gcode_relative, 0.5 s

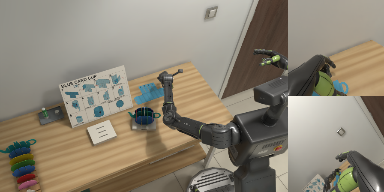R 344 -101 556, 30 94 -18, 92 -33 -21, 96, tips 15 -12 123, 24 105 124, 6 106 125, -10 40 66, -21 39 60. L 688 226 82, 7 -36 -93, -99 -16 -1, 54, tips 15 2 125, 15 -89 124, 6 -44 75, -10 -40 66, -21 -39 60. Base. Camera -552 822 1643, 59 -20 -79, -28 -96 3

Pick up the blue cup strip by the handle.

T2 G91 G1 X-3.1 Y-0.9 Z-17.3 A0.2 B-0.1 C-0.3 S29.7
T2 M100 (thumb) 1.0 -16.2 -11.1
T2 M100 (index) 1.0 11.4 -12.5
T2 M100 (middle) -0.1 -0.3 -1.3
T2 M100 (little) -0.1 -0.5 -0.9
